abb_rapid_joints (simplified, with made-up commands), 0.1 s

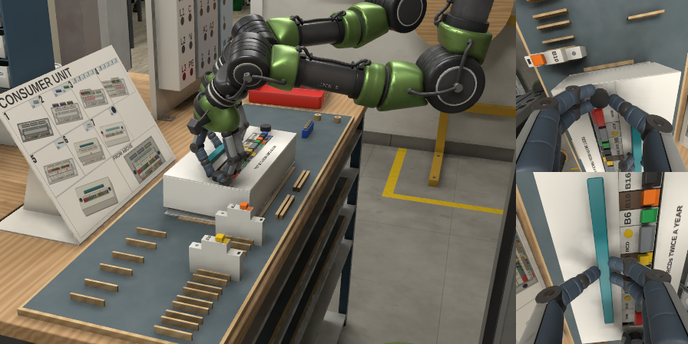R joints -42 28 62 -31 -64 -126, 565 143 989, -1 0 -100, -100 9 1, 9, tips 0 -10 143, 12 16 146, -12 16 146. L joints 14 2 99 23 -68 143, 532 297 994, 0 0 -100, 94 -35 0, 16, tips 0 16 145, 12 -17 146, -12 -17 146. Torso joints 821. Base. Camera 214 1382 1509, 20 -89 -41, -97 -22 1
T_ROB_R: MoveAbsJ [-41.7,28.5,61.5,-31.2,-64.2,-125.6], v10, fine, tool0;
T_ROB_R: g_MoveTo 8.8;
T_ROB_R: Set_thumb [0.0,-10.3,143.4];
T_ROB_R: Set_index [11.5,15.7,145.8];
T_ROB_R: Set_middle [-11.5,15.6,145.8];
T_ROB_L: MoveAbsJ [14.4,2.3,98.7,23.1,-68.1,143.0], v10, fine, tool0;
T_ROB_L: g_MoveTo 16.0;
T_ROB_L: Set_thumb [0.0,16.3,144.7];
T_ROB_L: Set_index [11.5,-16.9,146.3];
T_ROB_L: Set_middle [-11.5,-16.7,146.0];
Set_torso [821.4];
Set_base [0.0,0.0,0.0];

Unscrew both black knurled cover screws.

T_ROB_R: MoveAbsJ [-41.8,28.4,62.8,-31.2,-65.1,-126.1], v60, fine, tool0;
T_ROB_R: g_MoveTo 0.0;
T_ROB_R: Set_thumb [0.0,25.6,116.6];
T_ROB_R: Set_index [11.5,-17.0,127.9];
T_ROB_R: Set_middle [-11.5,-18.9,127.0];
T_ROB_L: MoveAbsJ [14.4,2.3,99.4,23.0,-68.7,143.3], v30, fine, tool0;
T_ROB_L: g_MoveTo 0.8;
T_ROB_L: Set_thumb [0.0,7.8,141.7];
T_ROB_L: Set_index [11.5,-8.9,143.3];
T_ROB_L: Set_middle [-11.5,-8.2,143.0];
Set_base [0.0,0.1,0.0];
